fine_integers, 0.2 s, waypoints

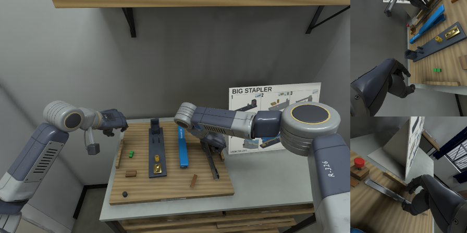R 539 -100 67, 0 -1 -100, 17 -98 1, 31, tips 15 24 124, 24 70 125, 6 70 125, -9 40 65, -21 39 60. L 519 279 152, 32 27 -91, -64 76 0, 13, tips 15 -27 124, 15 -67 125, 6 -44 74, -10 -40 66, -21 -39 59. Base. Camera 118 10 610, 75 7 -66, 10 -100 0
53852,-10029,6691,31228,2742,-52,3107,1502,2381,12402,2365,7022,12531,639,6954,12515,-944,3975,6542,-2118,3894,5953,51922,27922,15216,-9358,25598,2015,1341,1501,-2691,12407,1530,-6703,12531,645,-4362,7383,-1000,-4028,6583,-2125,-3858,5936,0,0,0

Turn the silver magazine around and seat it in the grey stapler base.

53929,-9748,5036,31167,3286,-67,3131,1486,2395,12403,2365,6991,12530,637,6936,12512,-944,3975,6548,-2073,3901,5882,51914,27925,15218,-9357,25596,2020,1324,1523,-2726,12412,1518,-6674,12524,610,-4361,7352,-1003,-4031,6601,-2059,-3866,5868,2,1,0
